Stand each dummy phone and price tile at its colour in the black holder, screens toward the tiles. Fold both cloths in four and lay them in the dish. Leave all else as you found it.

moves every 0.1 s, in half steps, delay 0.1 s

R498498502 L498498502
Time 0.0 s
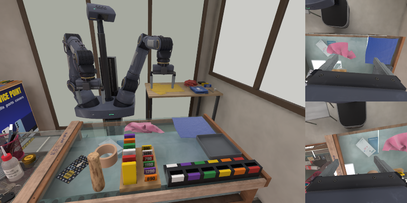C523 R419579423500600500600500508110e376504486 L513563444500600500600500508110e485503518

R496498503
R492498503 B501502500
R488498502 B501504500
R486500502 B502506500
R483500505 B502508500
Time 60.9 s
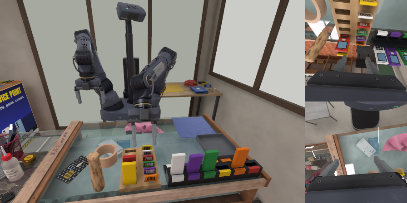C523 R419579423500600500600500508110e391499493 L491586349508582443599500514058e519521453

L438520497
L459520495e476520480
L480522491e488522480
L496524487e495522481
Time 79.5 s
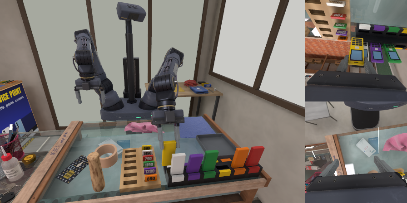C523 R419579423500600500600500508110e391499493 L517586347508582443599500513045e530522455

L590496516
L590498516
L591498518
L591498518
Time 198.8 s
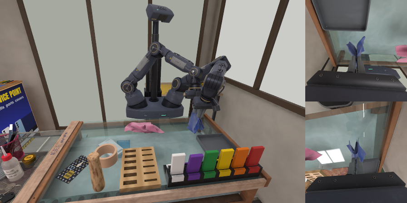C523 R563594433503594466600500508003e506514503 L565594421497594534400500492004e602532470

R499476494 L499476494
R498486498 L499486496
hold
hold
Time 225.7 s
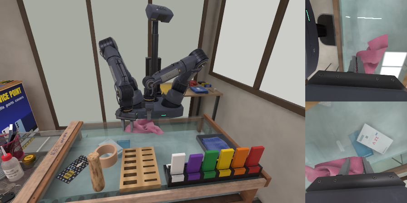C523 R465621421500600500402500520037e435510471 L495612439500600500508500400002e564523460

hold
hold
hold
R502500502
R502502502
R500504502
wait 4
R500502502502500500497
R500504502
hold
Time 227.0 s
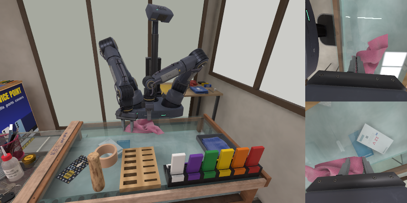C523 R465621421500600500402500520037e435510471 L495613439500600500508500400002e564523460

R501504504500500500508
R501504504500500500497
hold
hold
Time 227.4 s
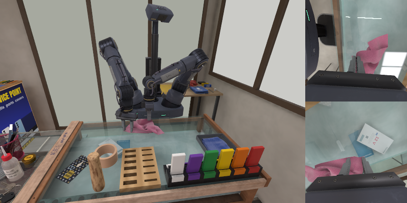C523 R465621420500600500402500520035e435510471 L495613439500600500508500400002e564523460

R500504502500502500508
R500504502500502500497
R501504504500500500500
hold
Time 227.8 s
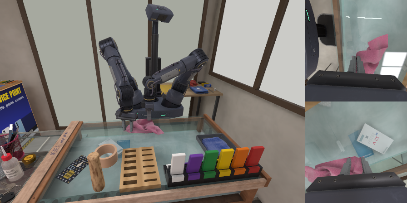C523 R465621420500600500402500521031e435510471 L495612439500600500508500400002e564523460

hold
hold
R500502502500500500497
hold
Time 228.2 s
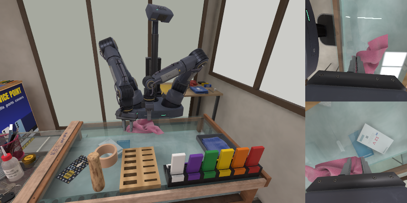C523 R465621420500600500402500520026e435510471 L495613439500600500508500400002e564523460

R500504502500500500497
hold
R499504504500500500497
hold
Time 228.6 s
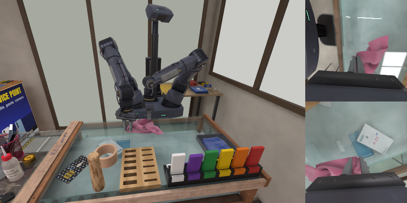C523 R465621420500600500402500520020e435510471 L495612439500600500508500400002e564523460

R501504504500500500497
hold
R500504502502500500497
hold
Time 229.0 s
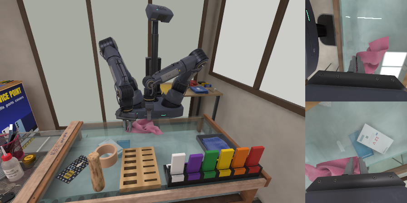C523 R465621420500600500402500520014e435510471 L495612439500600500508500400002e564523460

R500504502500500500497
hold
R501504504500500500497
hold
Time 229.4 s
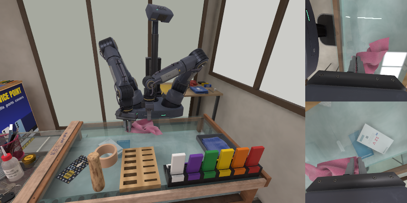C523 R465621420500600500402500520008e435510471 L495612439500600500508500400002e564523460

R501504504500500502497
hold
hold
hold
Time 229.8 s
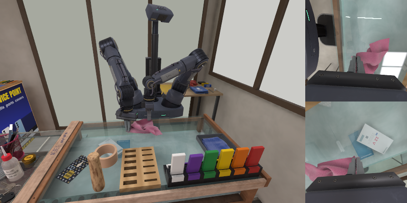C523 R465621420500600500402500520003e435510471 L495612439500600500508500400002e564523460

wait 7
R499496504502502500497 L500494502
R499486504502506500500 L502490502
R499474504500510500500 L504484501
R499464506498512500506 L506478501
R499460506500514500500 L508474501
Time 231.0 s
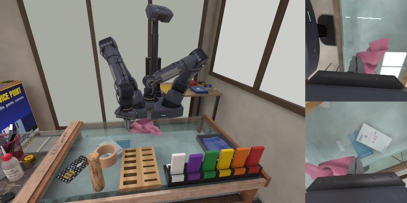C523 R465618421500600500403500524002e435509473 L496611438500600500508500400002e564522461

R499458504500516500500 L510472500
R501458504500518500500 L512472498
R501458504500520500500 L514472498
R500456502500520500500 L516470497
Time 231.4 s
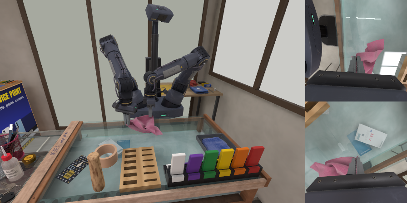C523 R465610421500600500406500535003e434506478 L497605438500600500508500400002e567520463

R500456502500522500500 L516466497
R504454501500524500500 L520464496
R508452501500526500500 L525462493
R516450501500530500500 L531458490
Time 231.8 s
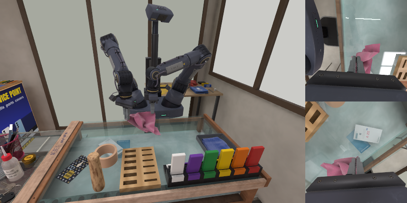C523 R465601421500600500413500550003e433504483 L501599437500600500507500400002e570518467

R523448502500534500500 L534454488
R529446503500538500500 L540452487
R533446502500538500500 L544450484
R536446500500538500500 L547450481
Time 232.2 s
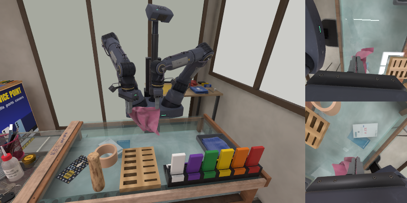C523 R469590421500600500428500569003e435503486 L508589434500600500508500400002e575515471

R538450499500536500500 L549454479
R540452499500536500500 L549454479
R538456499500534500500 L549456479e522500512
R538460497500530500500 L547460477
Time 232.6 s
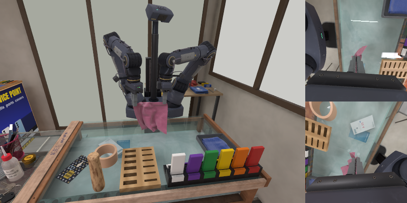C523 R477579421500600500448500586003e437502486 L518579429500600500507501400002e580513477

R538466495500526500500 L545466478
R535468492500522500500 L543468478
R534470488500522500500 L544470476
R538472483500520500500 L546472472
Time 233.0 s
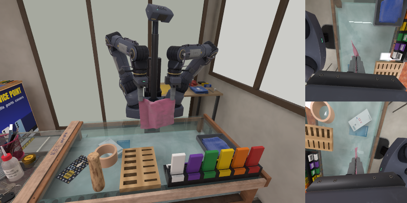C523 R485572419500600500467500594003e441502484 L527572424500600500508501400002e583513479

R541472477500520500500 L545474470
R542474472500518500500 L545476470
R543476470500518500500 L545476470
R543480468500516500500 L547478467
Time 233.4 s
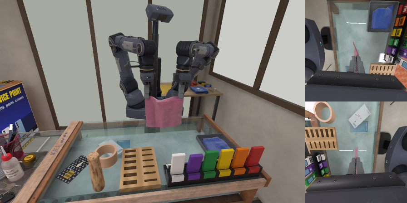C523 R493566414500600500481500598003e448504478 L537566417500600501507501400002e585514479

R543482466500514498500 L547480465
R536486471500510498500 L537486471
R527490479498506500500 L525490481
R512494490498504500500 L513494492
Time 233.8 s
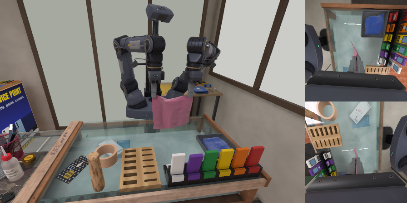C523 R503562406500600501491499600003e458508470 L547562410500600501508501400002e586516476

L504496499
hold
hold
hold
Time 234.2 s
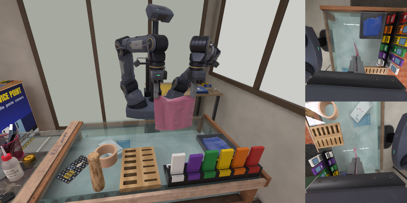C523 R504562405500600500492500600003e458508470 L548562409500600500507500400002e586516476

hold
L496498503
hold
L496500503
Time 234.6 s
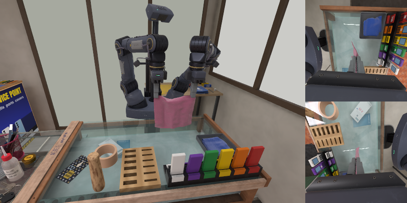C523 R504562405500600500492500600003e458508470 L548562409500600500508500400002e586516476

hold
hold
hold
hold
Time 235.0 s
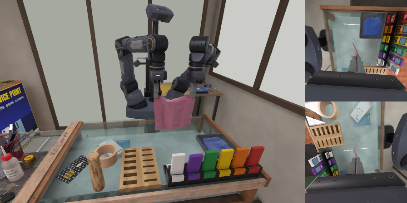C523 R504562405500600500492500600003e458508470 L548562409500600500508500400002e586516476

hold
hold
hold
hold
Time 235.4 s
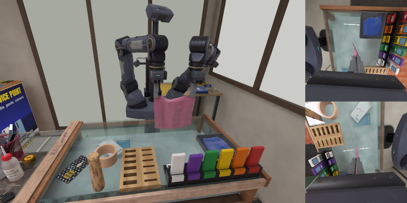C523 R504562405500600500492500600003e458508470 L548562409500600500508500400002e586516476

hold
hold
hold
hold
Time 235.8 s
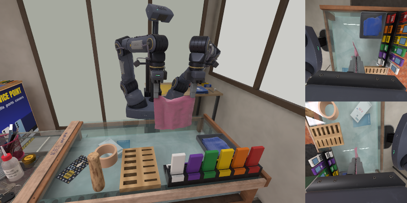C523 R504562405500600500492500600003e458508470 L548562409500600500508500400002e586516476

hold
hold
hold
hold
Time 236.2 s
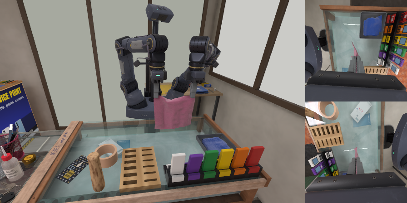C523 R504562405500600500492500600003e458508470 L548562409500600500508500400002e586516476

hold
hold
hold
hold
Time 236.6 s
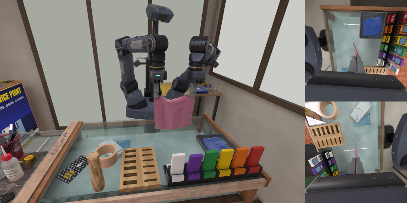C523 R504562405500600500492500600003e458508470 L548562409500600500508500400002e586516476

hold
hold
hold
R498500490 L502498489
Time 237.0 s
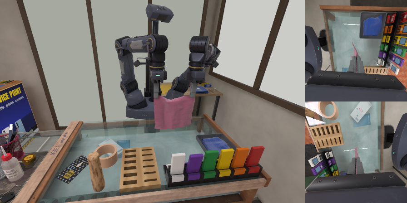C523 R504562405500600500492500600003e458508470 L548562409500600500508500400002e586516476

R500500476 L506500477
R501504459 L509504460
R503506447 L511506447
R504510442 L512508443
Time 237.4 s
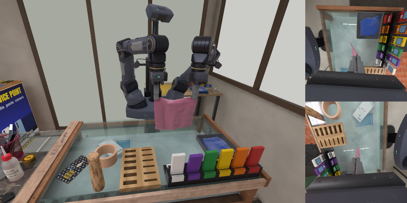C523 R504562399500600500492500600003e461511466 L549562402500600501507501400002e584518472

R506512440 L514512441
R504516440 L514516443
R504518444 L513520445
R502522455 L508522456
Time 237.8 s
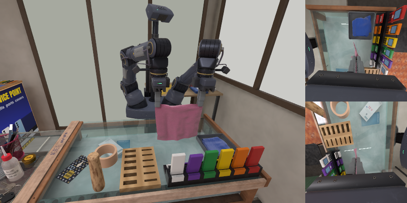C523 R505566386500600500492500600003e468520455 L552566389500600501507501400002e579525462

R500526467 L504526467
R499528484 L501526484
R498526500 L500526500
R497522519 L497524519e526500510
